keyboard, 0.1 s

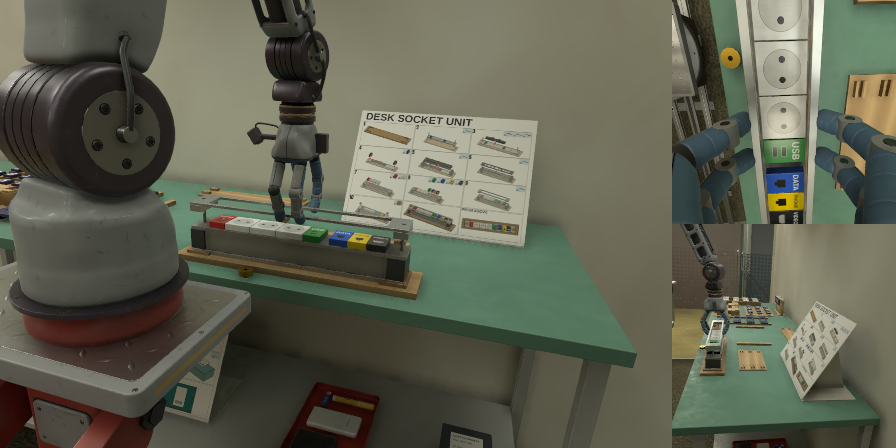R -58 209 741, 1 100 3, 29 -3 95, 50, tips 18 -33 146, 18 33 146, -18 33 146, -18 -33 146. Base. Camera 322, 1 30 95, 100 -4 0

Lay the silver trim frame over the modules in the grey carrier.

> f2 s1 x15
